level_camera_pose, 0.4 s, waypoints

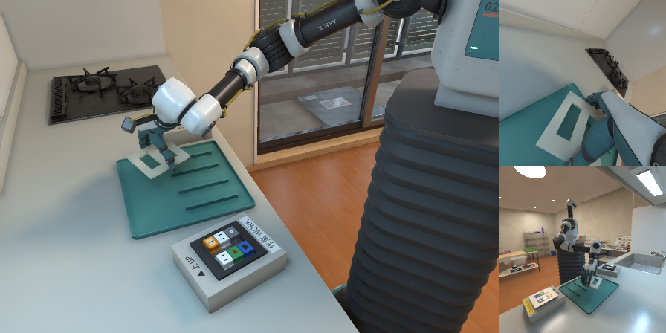R -235 528 803, 3 100 6, -68 -2 74, 96, tips 15 -18 120, 21 112 121, 4 112 123, -12 112 119, -28 103 103. Base. Camera 616, 0 57 82, 100 0 0
R441632451503600506432498574096t500500500i500500500m500500500r500500500l500500500 B500500500

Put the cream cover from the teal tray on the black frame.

R451629437501600505413498550096t497511502i500488505m500490502r500494502
